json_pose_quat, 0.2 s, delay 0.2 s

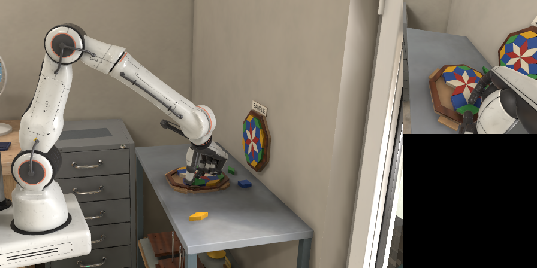R 549 -2 32, -13 18 -98, 79 61 0, 8, tips 24 45 154, 26 85 157, 9 64 89, -15 61 80, -31 59 73. Base. Camera -21 -1311 618, 39 87 -28, 92 -40 3
{"arm": {"position": [0.549, -0.002, 0.032], "rotation": [0.098, -0.439, -0.892, -0.050], "gripper": 0.008, "thumb": [0.024, 0.045, 0.154], "index": [0.026, 0.085, 0.157], "middle": [0.009, 0.064, 0.089], "ring": [-0.015, 0.061, 0.080], "little": [-0.031, 0.059, 0.073]}, "base": [0.000, 0.000, 0.000]}

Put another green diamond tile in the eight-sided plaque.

{"arm": {"position": [0.550, 0.001, 0.025], "rotation": [0.098, -0.439, -0.891, -0.050], "gripper": 0.000, "thumb": [0.025, 0.050, 0.152], "index": [0.026, 0.079, 0.155], "ring": [-0.015, 0.061, 0.079], "little": [-0.030, 0.059, 0.073]}}
